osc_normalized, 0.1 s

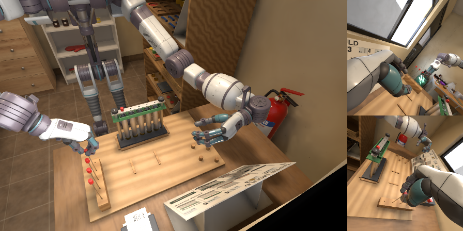R 664 -130 228, 0 -1 -100, 27 96 0, 4, tips 22 46 153, 34 70 155, 9 71 154. L 771 276 274, -52 -78 -35, -80 59 -13, 42, tips 22 -27 153, 30 -89 155, 6 -89 154. Base. Camera 1145 -17 807, -63 32 -71, 41 91 4

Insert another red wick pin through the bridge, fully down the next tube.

[0.000, 0.000, 0.000, 0.000, 0.000, 0.000, 1.00, 0.000, 0.000, 0.000, 0.000, 0.000, 0.000, 0.000, 0.000, 0.000, 0.000, 0.000, 0.000, 0.000, 0.000, 0.000, 0.29, 0.000, 0.000, 0.000, 0.000, 0.000, 0.000, 0.000, 0.000, 0.000, 0.000, 0.000, 0.000]
